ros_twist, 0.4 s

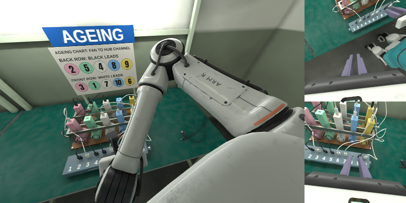R 361 -53 120, 60 -18 -78, -29 -96 0, 26. L 329 292 340, 0 0 -100, -56 -83 0, 14. Base. Head -31 42. Camera 141 -43 565, 63 -39 -67, -52 -85 0

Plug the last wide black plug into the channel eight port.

right_twist: {linear: {x: 0.036, y: -0.064, z: -0.100}, angular: {x: 0.04, y: 0.11, z: 0.00}}
right_gripper: {position: 0.026}
left_twist: {linear: {x: 0.000, y: 0.000, z: 0.000}, angular: {x: 0.00, y: 0.00, z: 0.00}}
left_gripper: {position: 0.014}
cmd_vel: {linear: {x: 0.000, y: 0.000}, angular: {z: 0.000}}
head: {pan: 0.00, tilt: 0.00}
